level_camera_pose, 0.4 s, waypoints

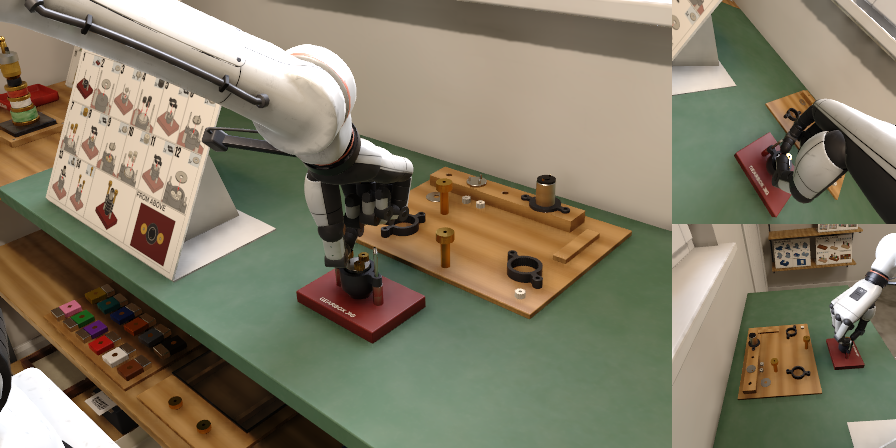R -25 490 800, 0 100 1, 35 0 94, 0, tips 25 52 155, 27 79 157, 9 63 89, -14 61 80, -31 59 73. Base. Camera 566, -4 49 87, 100 8 0
R494623450500600501535500594000t500500500i500500500m500500500r500500500l500500500 B500500500

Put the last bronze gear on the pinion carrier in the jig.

R494624450t501516492i502485491l501500500 B501500500
